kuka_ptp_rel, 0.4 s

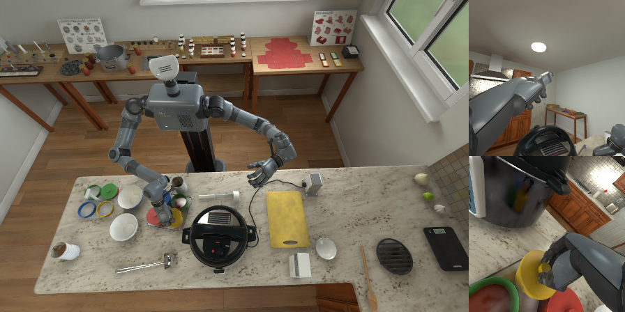R joints 47 32 -53 98 36 -73 46, 606 -6 102, -9 1 -100, 94 34 -8, 17, tips 17 29 123, 25 63 124, 6 61 125, -13 55 121. L joints -2 59 42 104 130 -61 -6, 506 400 441, 31 -86 -41, -75 5 -66, 0, tips 67 -95 80, 27 -81 105, 6 -85 111, -16 -79 106. Torso joints 781. Base. Camera 899 373 1272, -51 -4 -86, -4 100 -1

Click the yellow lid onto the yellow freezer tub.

R: PTP_REL {A1 -2.93, A2 1.43, A3 -3.14, A4 2.93, A5 -9.72, A6 4.16, A7 3.70}
R: GRIP(1.7)
L: PTP_REL {A1 0.01, A2 -0.13, A3 -0.17, A4 -0.06, A5 -0.05, A6 0.00, A7 -0.19}
SET_torso({t1 1.5})
